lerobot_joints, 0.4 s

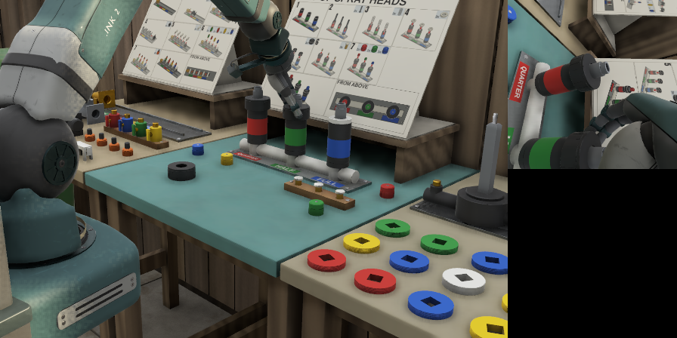R joints -5 34 86 14 -41, 744 54 131, 28 -37 -89, 80 60 0, 48, tips 15 15 124, 24 79 125, 6 78 125. Torso joints 526. Base. Camera -337 -580 413, 78 53 -32, 57 -82 1
{"j1.pos": -5.4, "j2.pos": 34.0, "j3.pos": 86.5, "j4.pos": 14.3, "j5.pos": -40.8, "grip.pos": 50, "thumb_x.pos": 14.6, "thumb_y.pos": 15.0, "thumb_z.pos": 124.2, "index_x.pos": 24.0, "index_y.pos": 78.5, "index_z.pos": 125.3, "middle_x.pos": 6.2, "middle_y.pos": 78.2, "middle_z.pos": 124.9, "t1.pos": 526.0, "forward.pos": 0.0, "left.pos": 0.0, "turn_left.pos": 0.0}

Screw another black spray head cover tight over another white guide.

{"j1.pos": -3.6, "j2.pos": 37.5, "j3.pos": 77.6, "j4.pos": 27.1, "j5.pos": -11.8, "grip.pos": 35, "thumb_x.pos": 16.7, "thumb_y.pos": 37.8, "thumb_z.pos": 120.2, "index_x.pos": 22.8, "index_y.pos": 66.5, "index_z.pos": 123.5, "middle_x.pos": 6.2, "middle_y.pos": 66.4, "middle_z.pos": 122.1, "t1.pos": 526.1, "forward.pos": 0.0, "left.pos": 0.0, "turn_left.pos": 0.0}
